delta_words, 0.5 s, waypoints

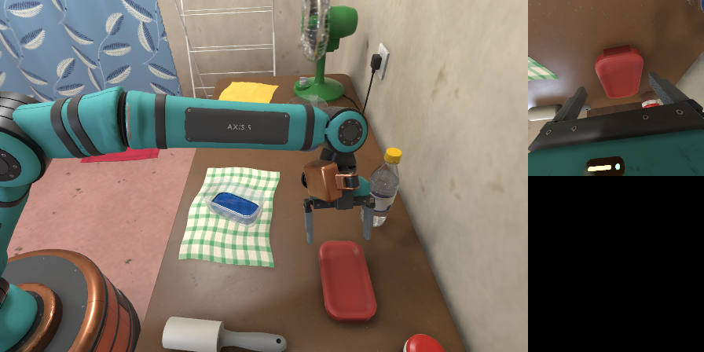R 132 523 351, 3 89 -46, 100 0 6, 110. Camera 601, -4 70 72, 100 5 0

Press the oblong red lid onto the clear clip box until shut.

R right 14 down 4 near 8 cw 4
